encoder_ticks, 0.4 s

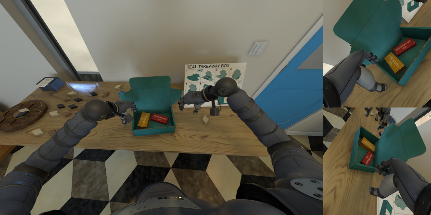R joints 33 47 -26 120 68 -81 -21, 480 -191 167, 15 -7 -99, 44 90 0, 50, tips 15 14 124, 21 79 125, 4 79 125, -13 80 122, -27 82 109. L joints 36 38 -41 128 34 -86 33, 482 122 155, 9 0 -100, -91 42 -8, 74, tips 15 -2 125, 23 -91 126, 6 -91 125, -9 -40 66, -22 -39 59. Torso joints 786. Base. Head -6 49. Camera 128 -9 614, 65 -7 -76, -11 -99 0
2422,2584,1753,3414,2821,1131,1804,50,15,14,124,21,79,125,4,79,125,-13,80,122,-27,82,109,2457,2485,1584,3509,2436,1070,2419,74,15,-2,125,23,-91,126,6,-91,125,-9,-40,66,-22,-39,59,786,0,0,2048,1978,2606

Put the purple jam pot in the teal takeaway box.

2421,2584,1753,3413,2820,1132,1802,50,15,15,124,21,79,125,4,79,126,-13,80,121,-28,81,110,2417,2598,1702,3351,2634,1238,2276,74,15,-2,125,23,-91,126,6,-92,125,-10,-40,67,-21,-39,59,786,0,0,2048,1978,2606
